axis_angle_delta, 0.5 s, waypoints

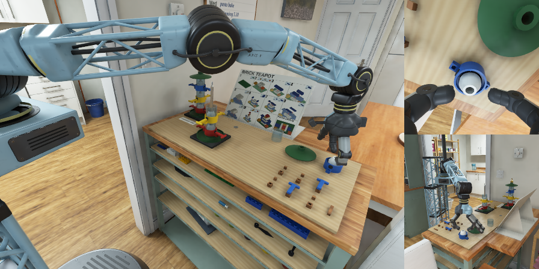R 639 -797 66, 2 -16 -99, 99 14 0, 47, tips 0 -36 158, 30 125 157, 0 34 160, -30 124 158. Camera -103 -609 471, 79 38 -48, 44 -90 1

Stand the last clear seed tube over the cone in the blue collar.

position: 2.2 4.3 2.4; rotation: -0.12 -0.05 0.99 10.0; gripper: 4.8; thumb: 0.0 0.0 0.0; index: 0.0 0.0 0.0; middle: 0.0 0.0 0.0; ring: 0.0 0.1 -0.1
